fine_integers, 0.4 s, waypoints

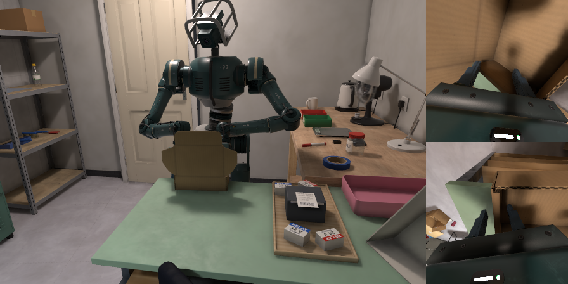R 450 -93 872, 24 -5 -97, -27 96 -12, 42. L 448 106 890, 67 11 -74, -73 -10 -68, 70. Base. Camera 1531 298 1393, -93 -20 -31, -20 98 -3
45007,-9308,87224,-4170,28740,-1306,4244,44793,10623,88993,-18884,16415,-6255,7041,0,0,0

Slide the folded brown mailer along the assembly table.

46291,-9012,89001,-11743,22815,-4529,6933,44651,10878,87993,-19204,16519,-5999,6938,-32,-72,2
